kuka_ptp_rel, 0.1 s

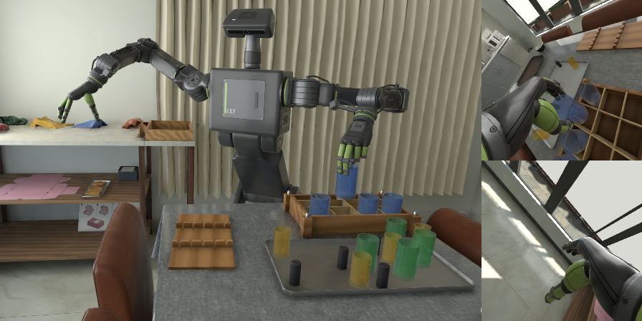R joints 31 120 -37 119 78 -55 63, 353 -525 1009, 0 0 -100, 78 -63 0, 96, tips 15 -12 123, 21 106 124, 4 106 125, -13 107 122, -28 104 102. L joints 95 115 -92 132 85 -56 8, 309 414 944, 1 0 -100, -98 18 -1, 52, tips 15 -12 124, 24 -78 126, 6 -78 125, -10 -42 56, -22 -42 51. Torso joints 374. Base. Camera 1437 520 1219, -91 -35 -24, -37 93 4

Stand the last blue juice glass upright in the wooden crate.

L: PTP_REL {A1 -0.49, A2 0.08, A3 -1.69, A4 0.17, A5 -1.77, A6 1.51, A7 0.71}
L: GRIP(36.8)
